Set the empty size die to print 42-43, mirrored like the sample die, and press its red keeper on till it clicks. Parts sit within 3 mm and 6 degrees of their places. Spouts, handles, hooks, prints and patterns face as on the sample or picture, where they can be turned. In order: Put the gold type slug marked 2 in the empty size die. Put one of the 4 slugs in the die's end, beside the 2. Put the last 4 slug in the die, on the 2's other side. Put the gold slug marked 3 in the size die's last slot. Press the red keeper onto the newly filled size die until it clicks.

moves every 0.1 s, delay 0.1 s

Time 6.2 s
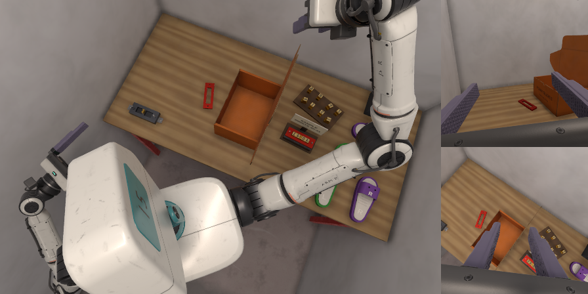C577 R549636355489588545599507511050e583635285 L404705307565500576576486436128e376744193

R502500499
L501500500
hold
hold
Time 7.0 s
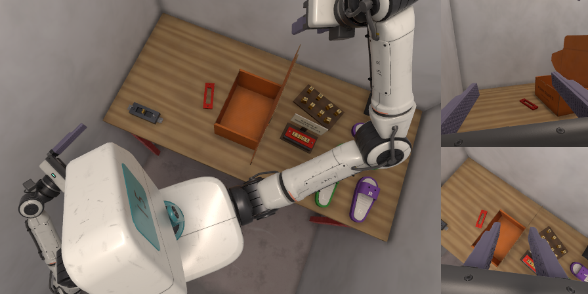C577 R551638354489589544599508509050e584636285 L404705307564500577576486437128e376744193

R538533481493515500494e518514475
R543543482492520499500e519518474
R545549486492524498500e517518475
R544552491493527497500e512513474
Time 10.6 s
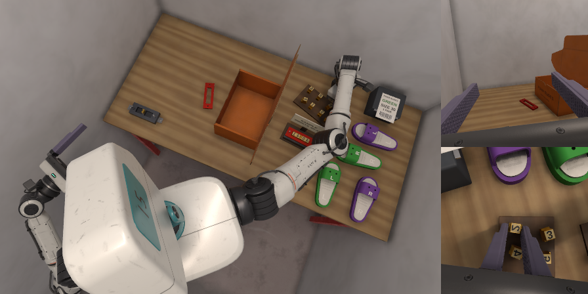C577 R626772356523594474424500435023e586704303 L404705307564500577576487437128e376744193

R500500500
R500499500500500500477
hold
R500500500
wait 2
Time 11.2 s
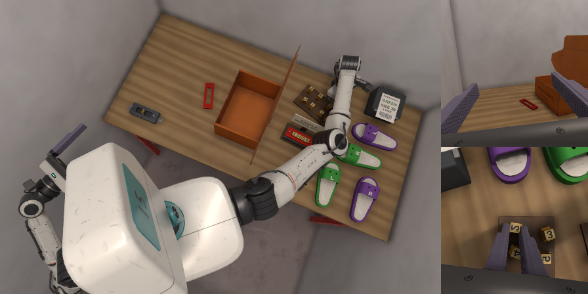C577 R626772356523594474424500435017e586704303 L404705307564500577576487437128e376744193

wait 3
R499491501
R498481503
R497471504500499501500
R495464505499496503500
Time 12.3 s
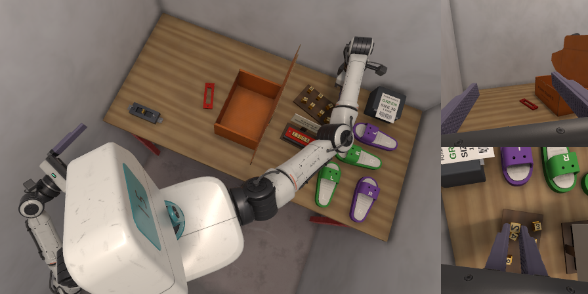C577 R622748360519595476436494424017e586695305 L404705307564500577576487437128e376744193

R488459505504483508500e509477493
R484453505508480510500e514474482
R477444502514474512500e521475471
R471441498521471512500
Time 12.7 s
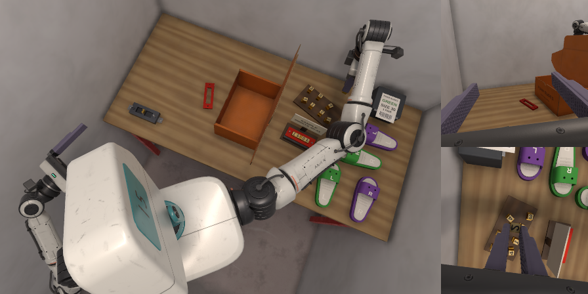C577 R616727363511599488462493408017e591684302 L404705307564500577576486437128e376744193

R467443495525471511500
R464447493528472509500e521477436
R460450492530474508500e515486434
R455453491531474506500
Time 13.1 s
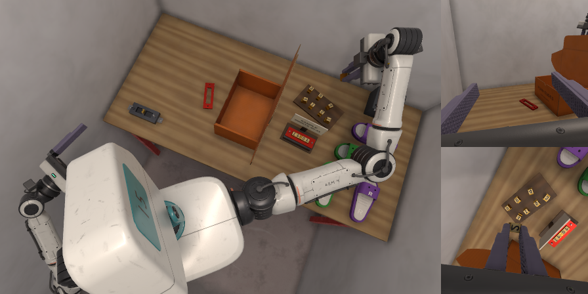C577 R603703361495597525504525403017e601674278 L404705307564500577576486437128e376744193

R451455490531474504500
R445458490530473502500
R439460491528472499500
R434465493524471497500e501518496
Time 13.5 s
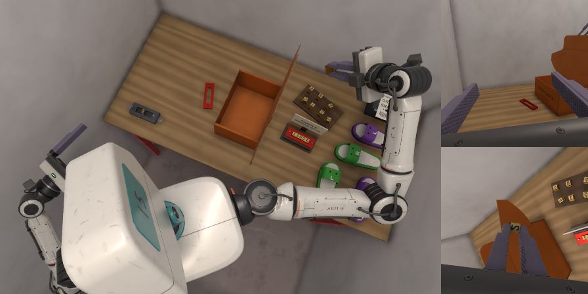C577 R581684356473576559535565433017e603675255 L404705307564500577576486437128e377744193

R430471496520470496500
R427477499516470495500
R426484500512471493500
R426490501509472492500
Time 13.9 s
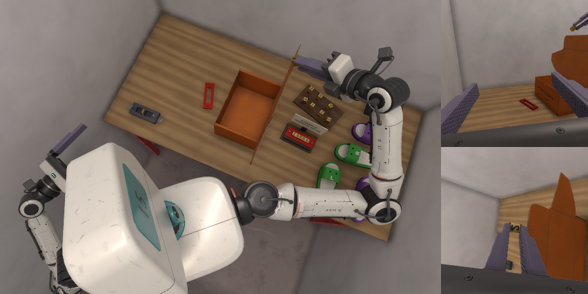C577 R551671354449560562560576476017e604680258 L404705307564500577576487437128e376744193

R427496502508473492500
R428501501507474490500
R429505501506476488500
R431509500505478485500e468492571
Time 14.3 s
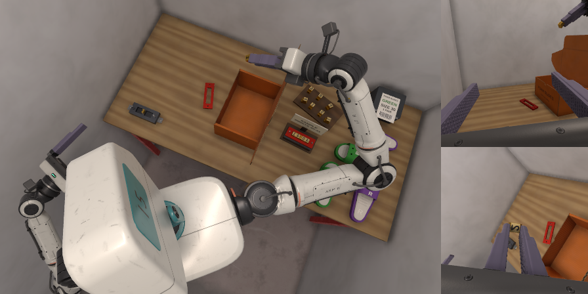C577 R519669354435562545573567514017e600677281 L404705307564500577576487437128e376744193

R433514499505481481500e457487571
R435518497506484477500
R437523495506486473500
R440527494505487471500e426470551
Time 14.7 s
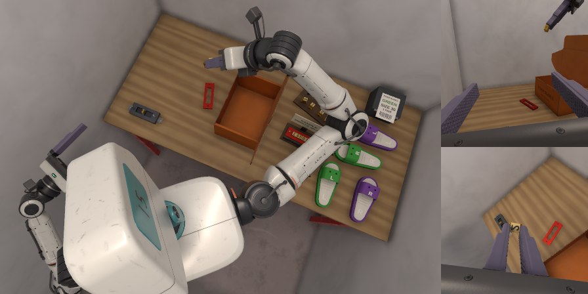C577 R490676353444577531581542541017e581672313 L404705307564500577576487437128e376744193

R443531493505488470500e421468538
R446536492505489470500e420471526
R449541492504489472500e421471513
R453545495502489477500e429478504
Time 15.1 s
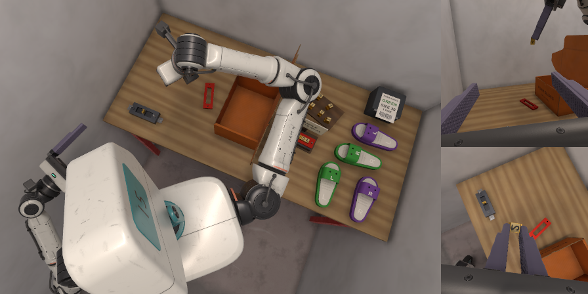C577 R464690351479593530581499558017e546658331 L404705307564500577576487437128e376744193

R456550497500489482500e436496502
R459556498498488489500e450515504
R462560499496486496500
R466563501495485503500
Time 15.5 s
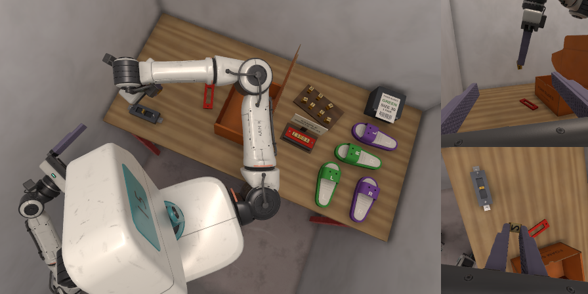C577 R445711349503595530567476571017e518656332 L404705307564500577576487437128e376744193

R468565503494485508500e497546509
R470566504494485512500
R473566505494485515500
R478560504495487516500
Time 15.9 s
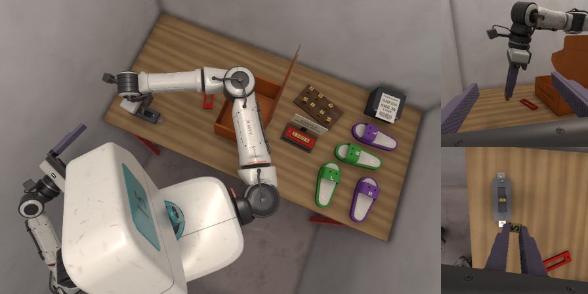C577 R431739350490597522550486585017e513674335 L404705307564500577576487437128e377744193

R485552504497490515500
R491539503498494510500
R497527501
R500515500
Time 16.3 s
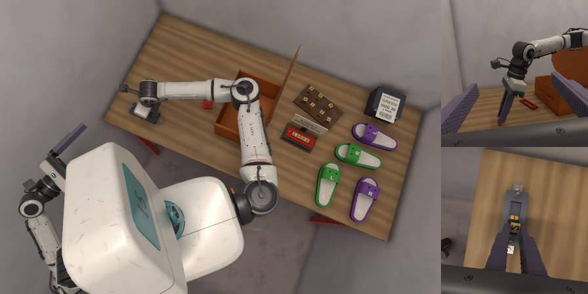C577 R424762352469594514538499593017e519690336 L404705307564500577576486437128e377744193

R500506500
hold
hold
hold
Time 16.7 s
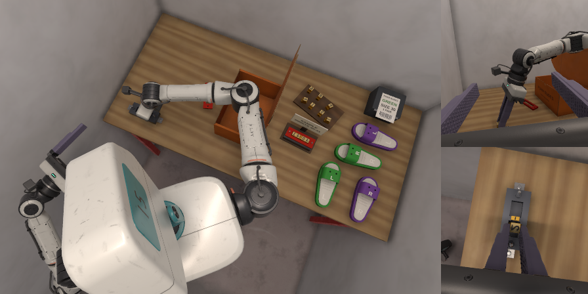C577 R423766352468594513538500593017e519692335 L404705307564500577576487437128e377744193

R500501500
R499503500
R498505500
R498505500
R498505501500501500500
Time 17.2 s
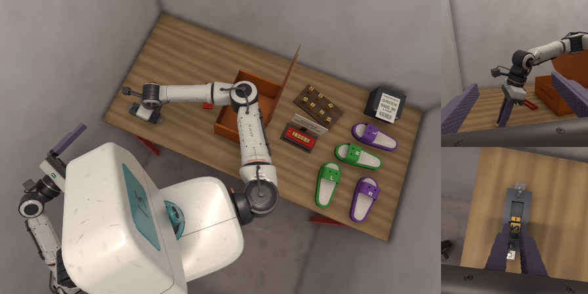C577 R423768352468594513538500593017e518693335 L404705307564500577576487437128e377744193

R499504501
R500504500
R500504500
R500505500
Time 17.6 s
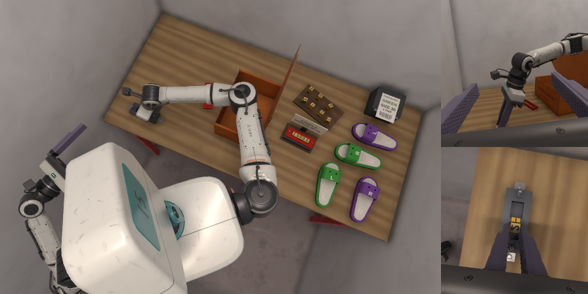C577 R423770352468594513539500592017e518694335 L404705307564500577576487437128e377744193

R499505500
R498505501
R498504501
R499503500
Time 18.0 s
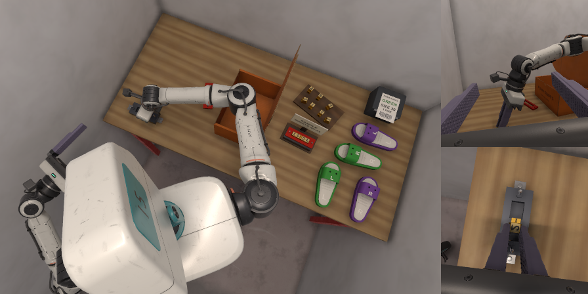C577 R422772353468594513539500592017e517695335 L404705307564500577576487437128e377744193

R500502500
hold
hold
R500501500500500500510
R500501500500500500507
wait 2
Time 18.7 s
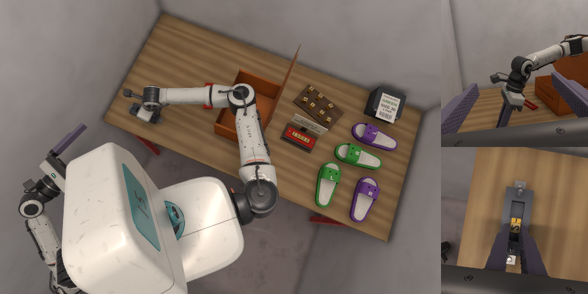C577 R422773353468594513539500592017e517696335 L404705307564500577576487437128e377744193

hold
hold
R500496500
R501488499
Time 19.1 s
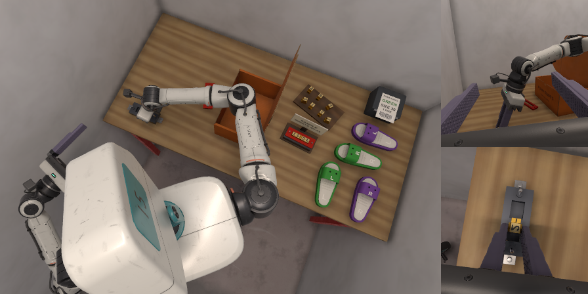C577 R422773353468594513539500592024e517696335 L404705307564500577576487437128e377744193

R506479500501499498500
R513469503503496493500
R521460507506492487500
R529453510508489482500
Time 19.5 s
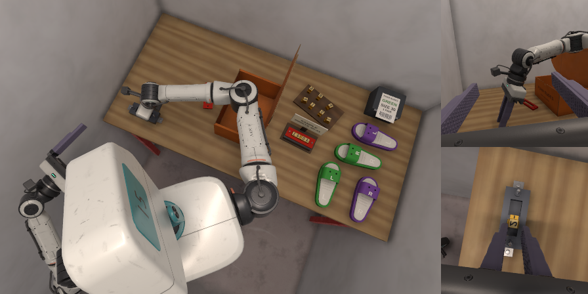C577 R425764353472595515536496593024e518691336 L404705307564500577576487437128e377744193

R536451512508487479500
R540451513507486478500
R542452514506486480500
R543453514505486483500
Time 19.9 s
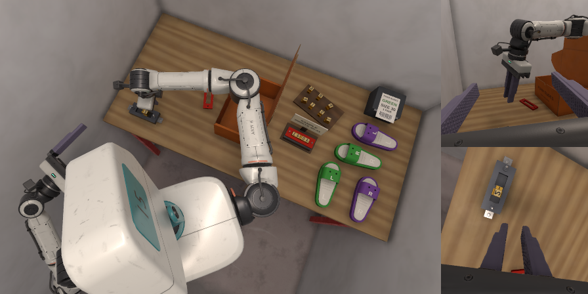C577 R440743358496597523514477596024e517674336 L404705307564500577576487437128e377744193

R545455513504487486503
R546457513503488490500
R546459513502488493500
R547462512502488496500
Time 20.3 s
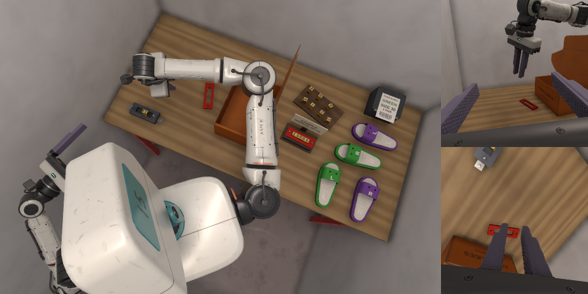C577 R459723364510595531489470595024e527662335 L404705307564500577576486437128e377744193

R548464511502489499500
R549465511502490501500e551490484
R550467510502491502500
R550468510502491502500
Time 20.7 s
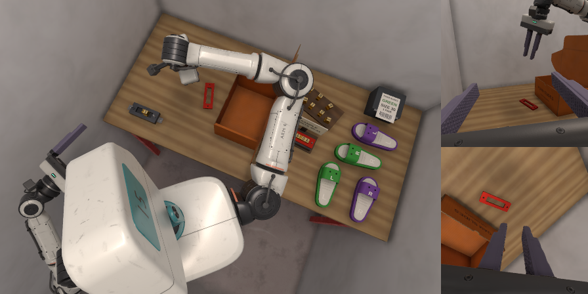C577 R480706369506593536472467590027e549657330 L404705307564500577576486436128e377744193

R550468510503491502500
R551469510504491501500
R552470509504492500500
R552470509505492499500
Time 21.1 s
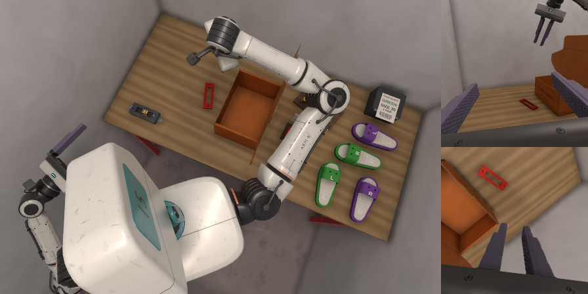C577 R503692373497591540461462584027e569658320 L404705307564500577576487437128e376744193

R553471509506492498500
R555473508506493497500
R557476508506493496500
R558480507506493495500e520507478
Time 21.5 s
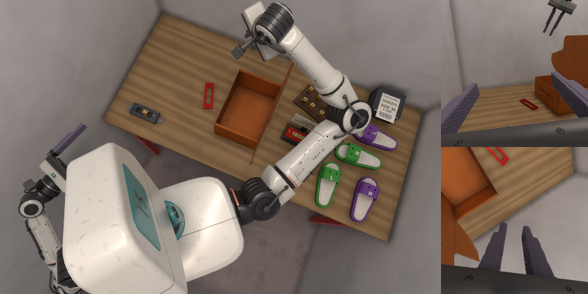C577 R527679377493588547450456575027e582662310 L404705307564500577576487437128e376744193

R559485506505492495500
R560494505503492494500
R559507503500492493500
R555521500497492493500
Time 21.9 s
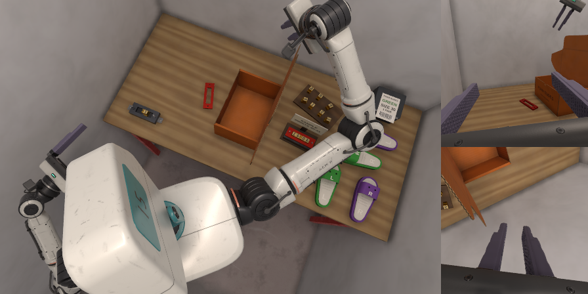C577 R553673380493585553439455565027e590667300 L404705307564500577576487437128e376744193

R550534497495491494500
R543544495492491494500
R535551494490492495500
R528555494490492495500
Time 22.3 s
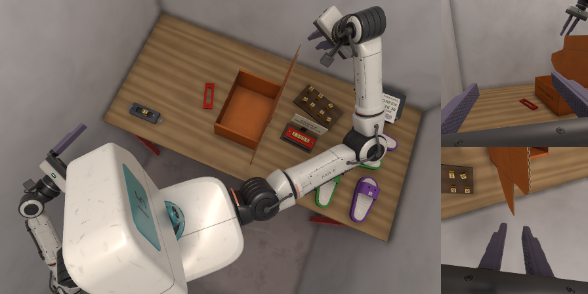C577 R575687379494589545427466559027e596674293 L404705307564500577576487437128e376744193

R523558493489491496500
R519559492489491496500
R516560492489492496500
R513560492489491496500
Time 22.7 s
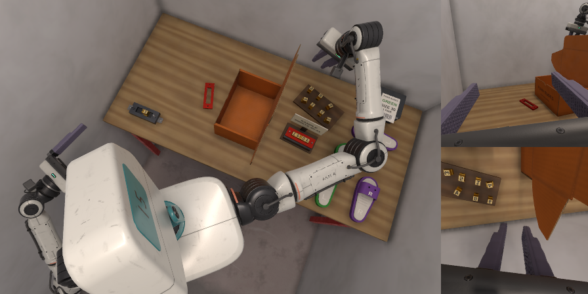C577 R586712376495596529417480553027e598679288 L404705307564500577576487437128e376744193

R510561492489491496500
R508561492489491497500
R506559493490491497500
R504556494492492497500
